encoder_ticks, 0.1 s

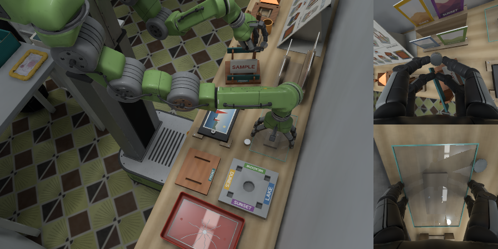R joints -18 30 29 34 143 113 -19, 607 -26 23, 0 0 -100, -100 0 0, 126, tips 19 -71 147, 18 72 147, -18 71 147, -18 -71 147. L joints -5 -41 65 105 23 -122 118, 457 246 191, 50 28 -82, -10 -92 -38, 19, tips 18 18 147, 18 -17 146, -18 -7 143, -18 7 143. Torso joints 695. Base. Camera 596 -561 986, -28 42 -86, 92 39 -11
1843,2384,2382,2431,3673,3335,1831,126,19,-71,147,18,72,147,-18,71,147,-18,-71,147,1987,1582,2784,3244,2308,657,3390,19,18,18,147,18,-17,146,-18,-7,143,-18,7,143,695,0,0,2048

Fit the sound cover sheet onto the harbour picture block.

1836,2316,2464,2468,3633,3410,1796,111,19,-51,151,18,39,152,-18,38,152,-18,-39,152,1987,1580,2785,3246,2308,657,3390,4,18,11,145,20,-8,143,-18,-9,144,-18,9,144,695,0,0,2048
